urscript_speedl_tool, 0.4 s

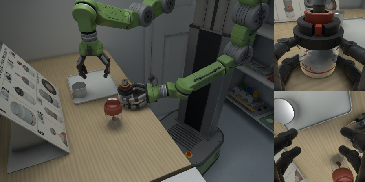R -181 432 748, 1 100 0, 100 -1 7, 70, tips 18 -43 147, 18 43 147, -18 43 146, -18 -42 146. L -53 540 725, -99 14 -4, -4 0 100, 57, tips 18 35 145, 18 -39 147, -18 -39 147, -18 35 145. Base. Camera 571, -1 58 82, 100 1 0

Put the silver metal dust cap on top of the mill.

speedl(in_tool([0.084, -0.182, 0.078, 0.00, 0.00, -0.21]), a=5) # right
rq_move(113) # right
set_thumb([0.000, 0.000, 0.000]) # right
set_index([0.000, 0.000, 0.000]) # right
set_middle([0.000, 0.000, 0.000]) # right
set_ring([0.000, 0.000, 0.000]) # right
speedl(in_tool([0.000, 0.000, 0.000, 0.00, 0.00, 0.00]), a=5) # left
rq_move(169) # left
set_thumb([0.000, 0.000, 0.000]) # left
set_index([0.000, 0.000, 0.000]) # left
set_middle([0.000, 0.000, 0.000]) # left
set_ring([0.000, 0.000, 0.000]) # left
set_base([0.000, 0.000, 0.000])
